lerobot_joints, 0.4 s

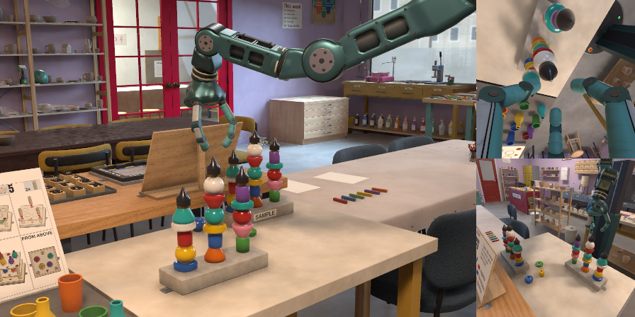R joints -45 58 50 -15 -87 -146, 494 402 334, -24 -3 -97, -96 -15 25, 48, tips 0 -32 153, 28 16 153, -28 16 153. Torso joints 823. Base. Camera -710 928 549, 88 -44 -19, -45 -90 -1
{"j1.pos": -44.8, "j2.pos": 58.0, "j3.pos": 50.2, "j4.pos": -14.6, "j5.pos": -87.0, "j6.pos": -146.0, "grip.pos": 32, "thumb_x.pos": 0.0, "thumb_y.pos": -32.1, "thumb_z.pos": 152.6, "index_x.pos": 28.0, "index_y.pos": 16.1, "index_z.pos": 152.6, "middle_x.pos": -27.9, "middle_y.pos": 16.1, "middle_z.pos": 152.7, "t1.pos": 823.4, "forward.pos": 0.0, "left.pos": 0.0, "turn_left.pos": 0.0}

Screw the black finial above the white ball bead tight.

{"j1.pos": -44.0, "j2.pos": 55.5, "j3.pos": 43.0, "j4.pos": -9.8, "j5.pos": -75.3, "j6.pos": -156.9, "grip.pos": 33, "thumb_x.pos": 0.0, "thumb_y.pos": -32.2, "thumb_z.pos": 152.7, "index_x.pos": 28.2, "index_y.pos": 15.7, "index_z.pos": 152.9, "middle_x.pos": -28.0, "middle_y.pos": 16.5, "middle_z.pos": 153.1, "t1.pos": 823.4, "forward.pos": 0.0, "left.pos": 0.0, "turn_left.pos": 0.0}
